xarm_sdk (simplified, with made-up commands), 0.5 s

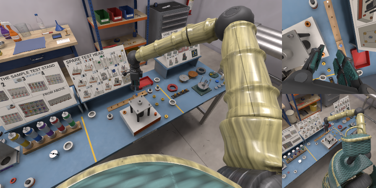R 787 -176 220, 0 0 -100, 93 -37 0, 39. Head -16 48. Camera 126 -23 884, 64 -19 -74, -28 -96 0
arm.set_servo_cartesian([787.2, -175.8, 219.8, -179.8, 0.4, 68.2])
arm.set_gripper_position(296)
head.move(-16.3, 48.0)

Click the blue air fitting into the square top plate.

arm.set_servo_cartesian([841.4, -186.5, 170.0, -180.2, 0.1, 89.2])
